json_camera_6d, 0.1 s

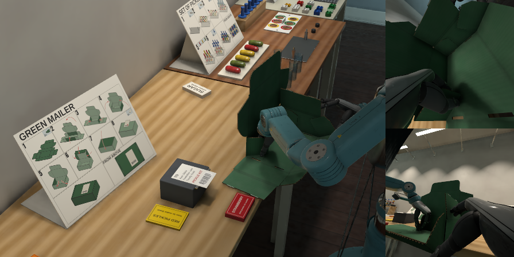R 455 -23 1827, -78 61 -11, -61 -79 -8, 96, tips 15 -12 123, 20 106 124, 4 107 125. L 231 74 1769, -18 81 56, -10 55 -83, 0, tips 18 -37 125, 20 -49 123, 5 -47 122. Base. Camera 1912, 0 -83 -55
{"right": {"position": [0.455, -0.023, 1.827], "rotation": [0.136, -0.009, -0.991, -0.605, -0.792, -0.076], "gripper": 0.096, "thumb": [0.015, -0.012, 0.123], "index": [0.020, 0.106, 0.124], "middle": [0.004, 0.107, 0.125]}, "left": {"position": [0.231, 0.074, 1.769], "rotation": [0.978, 0.207, 0.020, -0.100, 0.552, -0.828], "gripper": 0.000, "thumb": [0.018, -0.037, 0.125], "index": [0.020, -0.049, 0.123], "middle": [0.005, -0.047, 0.122]}, "base": [0.000, 0.000, 0.000]}

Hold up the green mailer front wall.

{"right": {"position": [0.448, -0.017, 1.817], "rotation": [0.086, 0.012, -0.996, -0.582, -0.811, -0.060], "gripper": 0.096, "thumb": [0.015, -0.011, 0.123], "index": [0.022, 0.106, 0.124], "middle": [0.005, 0.107, 0.125]}, "left": {"position": [0.231, 0.079, 1.772], "rotation": [0.979, 0.202, 0.017, -0.100, 0.553, -0.827], "gripper": 0.000, "thumb": [0.023, -0.064, 0.113], "index": [0.020, -0.031, 0.112], "middle": [0.005, -0.041, 0.119]}, "base": [0.000, 0.000, 0.000]}
